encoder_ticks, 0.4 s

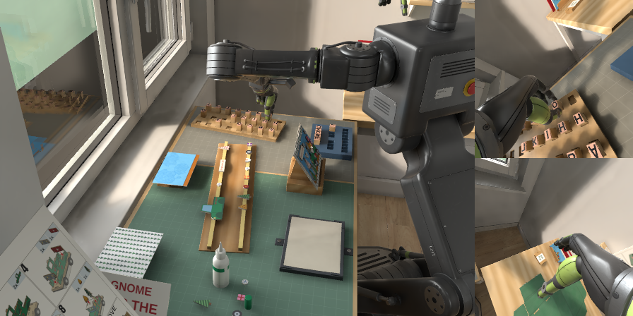R joints 105 54 -70 117 -101 97 -119, 448 -203 364, 0 0 -100, 100 0 0, 96, tips 15 -12 123, 21 106 124, 4 106 125, -13 107 122, -28 104 102. L joints 88 59 -117 105 73 -27 12, 474 222 34, 0 0 -100, -74 67 0, 5, tips 15 -33 125, 15 -63 125, 6 -43 74, -10 -41 66, -21 -39 59. Torso joints 340. Base. Camera -885 923 853, 77 -33 -55, -39 -92 1
3243,2657,1247,3382,903,3154,692,96,15,-12,123,21,106,124,4,106,125,-13,107,122,-28,104,102,3054,2725,722,3246,2879,1746,2181,5,15,-33,125,15,-63,125,6,-43,74,-10,-41,66,-21,-39,59,340,0,0,2048

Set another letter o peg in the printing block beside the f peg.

3243,2658,1247,3382,903,3155,692,96,15,-12,123,21,106,124,4,106,125,-13,107,122,-28,104,102,3103,2747,736,3280,2957,1698,2110,0,16,-45,120,17,-52,122,6,-43,69,-10,-41,61,-20,-39,54,340,0,0,2048
